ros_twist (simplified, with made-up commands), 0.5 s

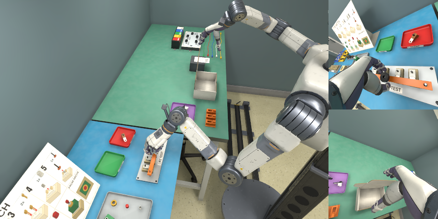R 599 -126 374, 0 0 -100, 100 0 0, 96, tips 15 -12 123, 21 106 124, 4 106 125, -13 107 122, -28 104 102. L 516 406 68, 0 -1 -100, -42 -91 0, 36, tips 15 -21 125, 24 -72 125, 7 -72 125, -10 -41 65, -21 -39 59. Camera 81 846 886, 48 -56 -67, -76 -66 0

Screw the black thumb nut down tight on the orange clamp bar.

right_twist: {linear: {x: 0.000, y: 0.000, z: 0.000}, angular: {x: 0.00, y: 0.00, z: 0.00}}
right_gripper: {position: 0.096}
right_thumb: {thumb_x: 0.000, thumb_y: 0.000, thumb_z: 0.000}
right_index: {index_x: 0.000, index_y: 0.000, index_z: 0.000}
right_middle: {middle_x: 0.000, middle_y: 0.000, middle_z: 0.000}
right_ring: {ring_x: 0.000, ring_y: 0.000, ring_z: 0.000}
right_little: {little_x: 0.000, little_y: 0.000, little_z: 0.000}
left_twist: {linear: {x: 0.000, y: 0.005, z: 0.002}, angular: {x: 0.00, y: -0.02, z: 1.88}}
left_gripper: {position: 0.036}
left_thumb: {thumb_x: 0.000, thumb_y: 0.000, thumb_z: 0.000}
left_index: {index_x: 0.000, index_y: 0.000, index_z: 0.000}
left_middle: {middle_x: 0.000, middle_y: 0.000, middle_z: 0.000}
left_ring: {ring_x: 0.000, ring_y: 0.002, ring_z: 0.002}
left_little: {little_x: 0.000, little_y: 0.000, little_z: 0.000}
